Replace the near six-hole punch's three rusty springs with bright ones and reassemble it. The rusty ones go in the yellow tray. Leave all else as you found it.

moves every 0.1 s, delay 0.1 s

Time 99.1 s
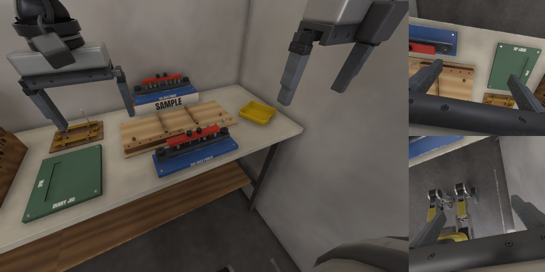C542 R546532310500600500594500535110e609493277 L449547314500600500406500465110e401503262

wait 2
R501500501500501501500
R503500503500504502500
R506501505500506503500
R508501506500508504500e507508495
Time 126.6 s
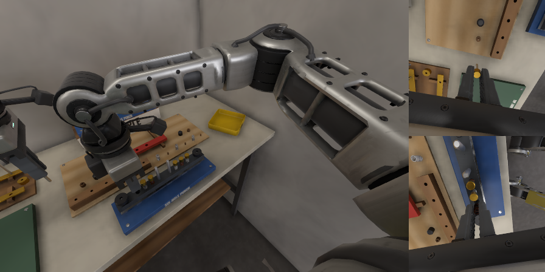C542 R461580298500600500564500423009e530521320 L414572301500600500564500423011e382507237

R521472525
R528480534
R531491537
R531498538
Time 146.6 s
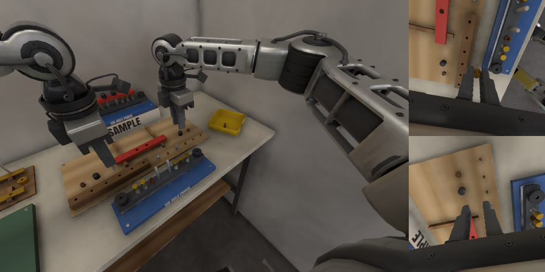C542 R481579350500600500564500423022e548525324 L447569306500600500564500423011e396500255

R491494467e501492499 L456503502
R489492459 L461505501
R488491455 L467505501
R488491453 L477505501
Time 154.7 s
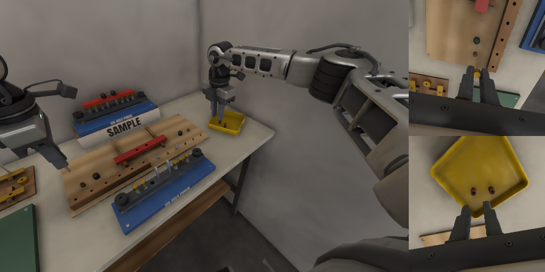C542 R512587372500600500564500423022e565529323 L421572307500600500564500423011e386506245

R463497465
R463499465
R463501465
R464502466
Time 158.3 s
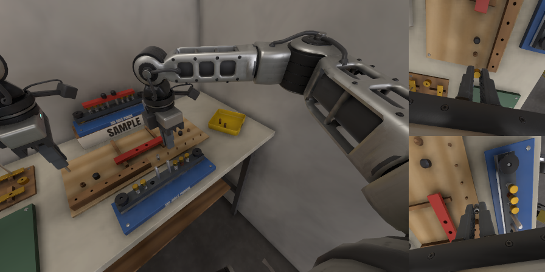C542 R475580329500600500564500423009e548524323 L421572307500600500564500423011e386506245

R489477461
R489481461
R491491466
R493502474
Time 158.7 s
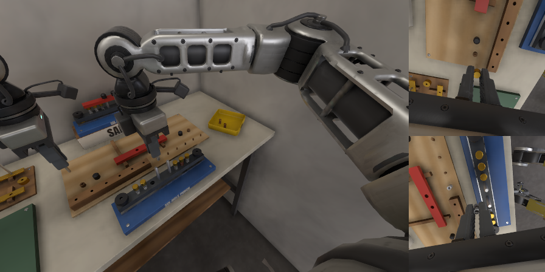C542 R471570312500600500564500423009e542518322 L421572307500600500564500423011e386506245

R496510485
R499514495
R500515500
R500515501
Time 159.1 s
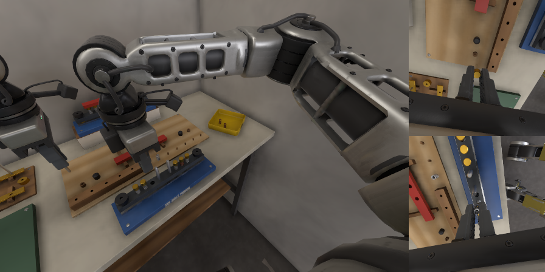C542 R469573304500600500564500423009e539519322 L421572307500600500564500423011e386506245

R500516500
R500516500
R500515500
R500513500
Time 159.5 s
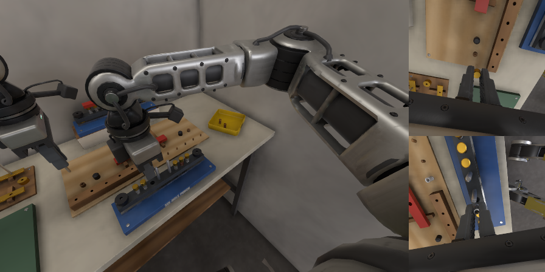C542 R469580304500600500564500423009e539523322 L421572307500600500564500423011e386506245

R500509500
R500506500
R500504500
hold
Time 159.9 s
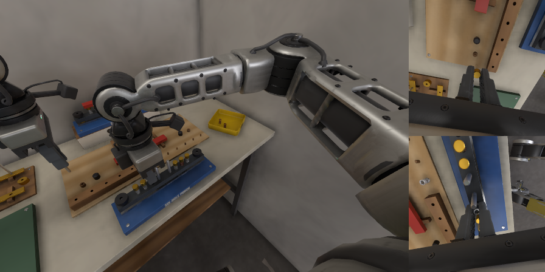C542 R469585304500600500564500423009e538525323 L421572307500600500564500423011e386506245

hold
hold
R500501500
R500503500
R500504500
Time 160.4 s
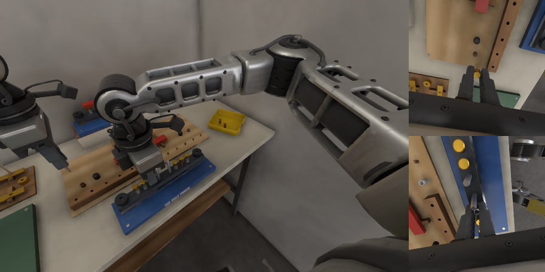C542 R469585304500600500564500423009e538525323 L421572307500600500564500423011e386506245

R500504500
R500503500
R500502500
hold
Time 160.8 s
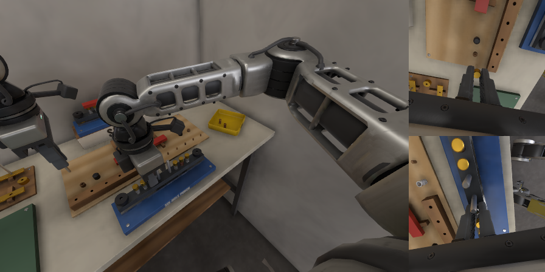C542 R469587304500600500564500423009e538526323 L421572307500600500564500423011e386506245

R500501500
hold
hold
R500500500500500500513
hold
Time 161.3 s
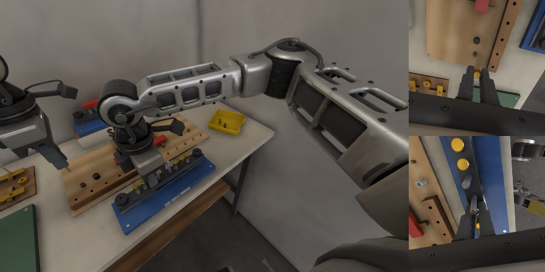C542 R469587304500600500564500423009e538526323 L421572307500600500564500423011e386506245

hold
hold
R500499500
R500495500
R500488500
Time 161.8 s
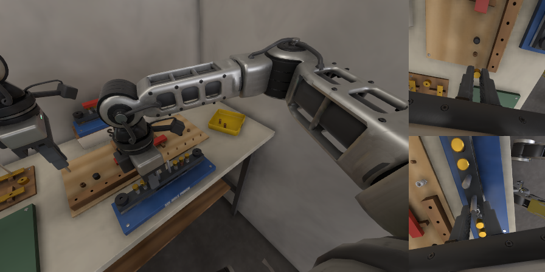C542 R469587304500600500564500423022e538526323 L421572307500600500564500423011e386506245

R500475500
R502465503
R509470519
R517482537 L501500500
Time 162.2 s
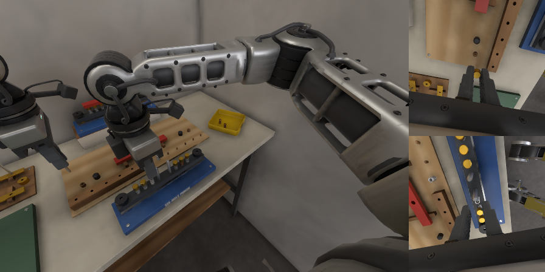C542 R469575306500600500564500423022e539521322 L421572307500600500564500423011e386506245

R522492547 L507500500
R523499548 L514499499
R523503547 L526497499
R523505548 L537496499
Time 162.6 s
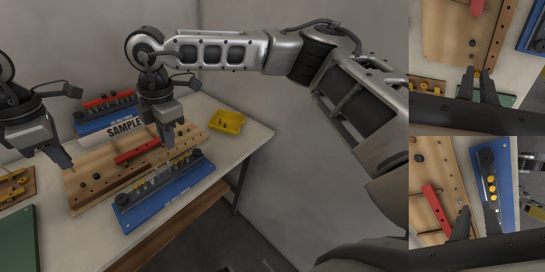C542 R479573326500600500564500423022e550521323 L425572307500600500564500423011e387505246

R523506548 L545495498
R522506548 L550495498e523488522
R521507547 L552496498e526488523
R522509546 L552497498e528490524
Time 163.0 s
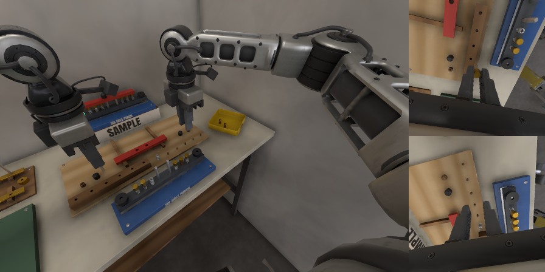C542 R489575346500600499564500423022e557523323 L445570306499600500564500423011e394501254

R520509542 L548499498e528493522
R516508535 L543502498e526496520
R511507524 L531504499e520499515
R507505515 L520506499
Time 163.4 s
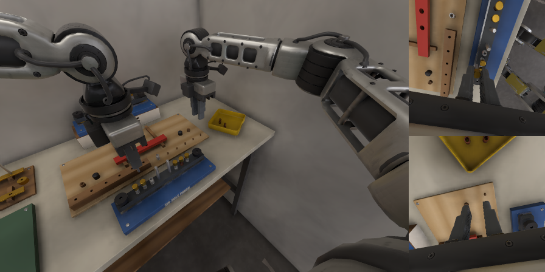C542 R497579363500600499564500423022e558526323 L465570304499600500564500423011e407498263

R503502507 L509509500
R500500502 L503510500
L500508500
L499505500
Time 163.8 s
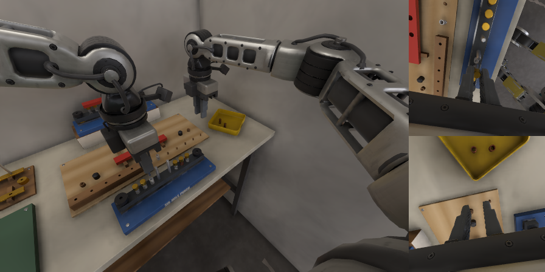C542 R499579366500600500564500423022e557526323 L469573304500600500564500423011e410499267

L499503500
hold
hold
hold
L500503500
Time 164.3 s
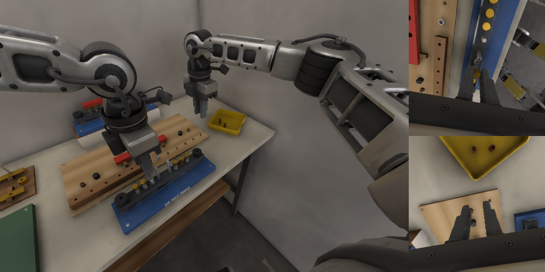C542 R499579366500600500564500423022e557526323 L469574304500600500564500423011e410499267

L500506500
L500507500
L500506500
L500508500
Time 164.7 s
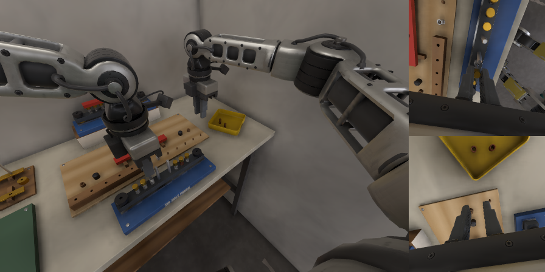C542 R499579366500600500564500423022e557526323 L469577304500600500564500423011e410500268

L501511500
L501511500
L500509500
L499506500
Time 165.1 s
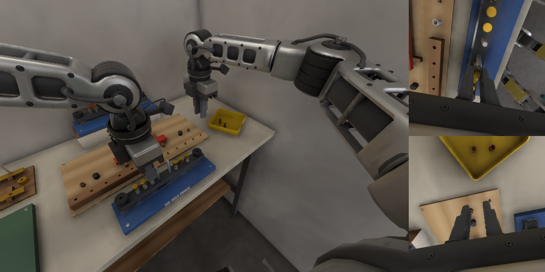C542 R499579366500600500564500423022e557526323 L469581304500600500564500423011e411502269

L500504500
L500502500
hold
hold
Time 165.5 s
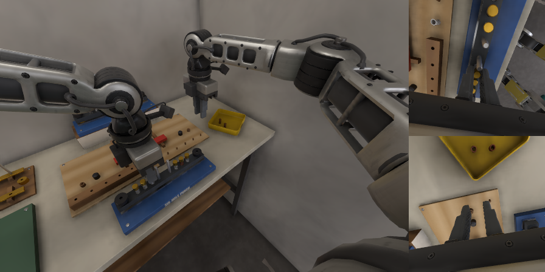C542 R499579366500600500564500423022e557526323 L469583304500600500564500423011e411503269

L500502500
L500505500500500500513
hold
hold
hold
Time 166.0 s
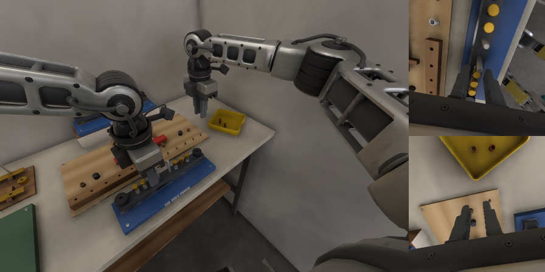C542 R499579366500600500564500423022e557526323 L469584304500600500564500423024e411504270

L500499500
L500492500
L501484501
L508476507
L516473514
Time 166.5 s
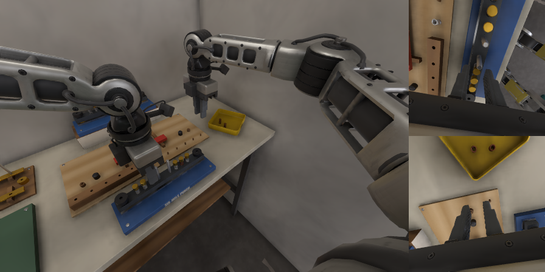C542 R499579366500600500564500423022e557526323 L469580304500600500564500423024e411502269

L526479522
L531490527e534500517
L529505525
L522516519
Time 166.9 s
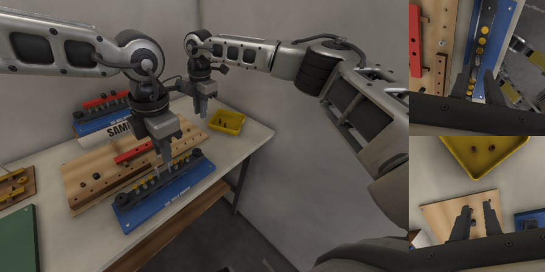C542 R499579366500600500564500423022e557526323 L479572313500600500564500423024e421501273

L513518511
L506513505
L502506502
hold
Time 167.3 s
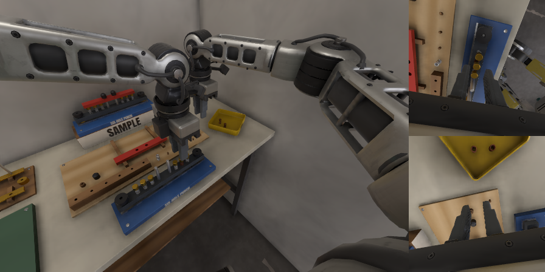C542 R499580366500600500564500423022e557526323 L486578318500600500564500423024e429505278

hold
L499505500
L499510500
L500512500
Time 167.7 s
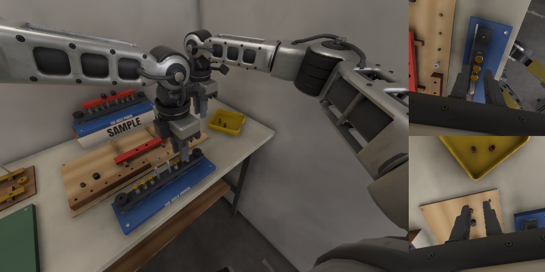C542 R499580366500600500564500423022e557526324 L486579319500600500564500423024e429506278

L500511499
L500507500
L500503500
L500501500
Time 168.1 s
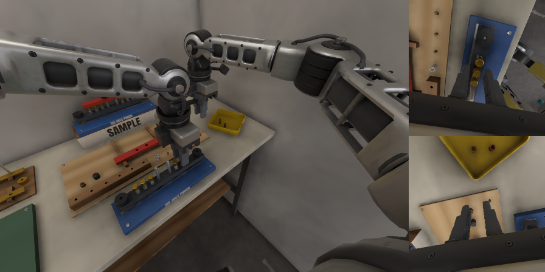C542 R499580366500600500564500423022e557526323 L486584319500600500564500423024e429508279

L500501500500500500476
L500500500
hold
hold
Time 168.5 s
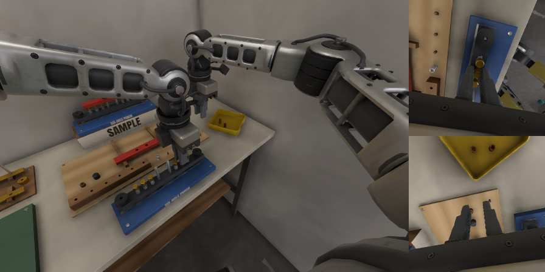C542 R499580366500600500564500423022e557526323 L486584319500600500564500423012e429508279

L500499500
L500496500
L500493500
L500488500
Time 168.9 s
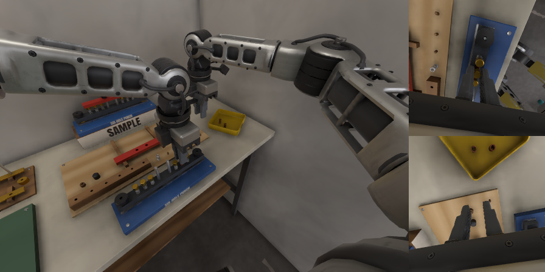C542 R499580366500600500564500423022e557526323 L486583319500600500564500423011e429508279

L500483500
L500477500
L496475500
L479479498
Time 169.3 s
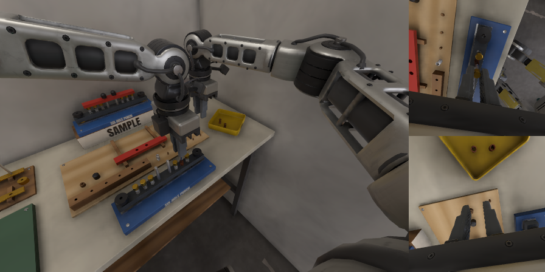C542 R499580366500600500564500423022e557526323 L486575319500600500564500423011e429505278

R500500499 L460485496
R498500493 L449492494e462493480
R496499486 L446497494
R493498474 L447499494
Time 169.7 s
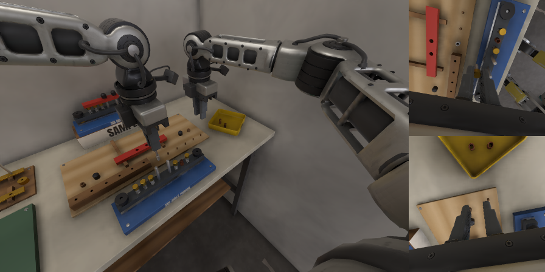C542 R498580363500600500564500423022e558526323 L468569317500600500564500423011e417501272

R490498463 L446500494
R488498454 L446502494
R487497449 L448504494
R487498447e501493499 L453505495
